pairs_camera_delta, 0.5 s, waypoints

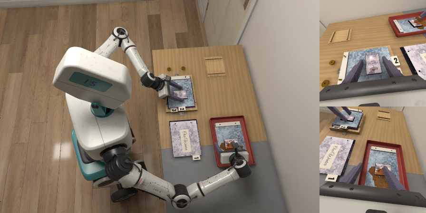R 346 203 1381, -6 -26 96, 100 -7 4, 82. L 121 -74 1514, 70 25 67, 8 90 -42, 74. Base. Camera 2193, 1 -42 -91

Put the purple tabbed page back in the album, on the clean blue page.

R: position x=-131 y=+57 z=-24 rotation rx=+1.4 ry=-0.4 rz=-0.4 grip=-28 | L: position x=-2 y=-4 z=-8 rotation rx=+0.1 ry=+0.0 rz=+0.0
